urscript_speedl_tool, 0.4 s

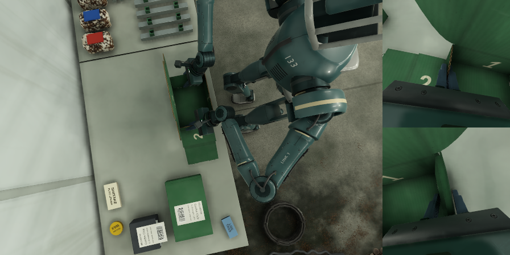R -28 975 362, -40 91 -8, -20 0 98, 32. L -11 963 140, -68 71 -15, -21 0 98, 2. Base. Camera 1822, 0 99 14, 100 0 0

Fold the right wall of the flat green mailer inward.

speedl(in_tool([0.000, 0.019, 0.000, -0.01, 0.00, -0.01]), a=5) # right
rq_move(230) # right
speedl(in_tool([0.000, 0.000, 0.000, 0.00, 0.00, 0.00]), a=5) # left
rq_move(255) # left
set_base([0.000, 0.000, 0.000])
